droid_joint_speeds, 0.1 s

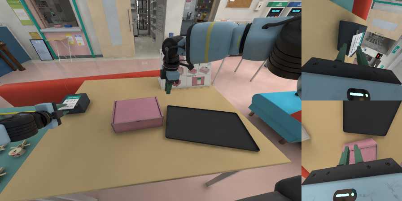R joints 149 19 -127 69 -56 76 127, 629 -172 943, 1 0 -100, -100 0 -1, 15. L joints 128 64 -119 104 14 -34 0, 665 380 862, 88 -3 -47, 47 -1 88, 30. Torso joints 343. Base. Head -9 41. Camera 218 -14 1251, 74 -12 -66, -16 -99 0

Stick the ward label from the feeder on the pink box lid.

[0.00, 0.00, 0.00, 0.00, 0.00, 0.00, 0.00, 0.86, 0.00, 0.00, 0.00, 0.00, 0.00, 0.00, 0.00, 0.73, 0.000, 0.000, 0.000, 0.00, 0.00, 0.00]
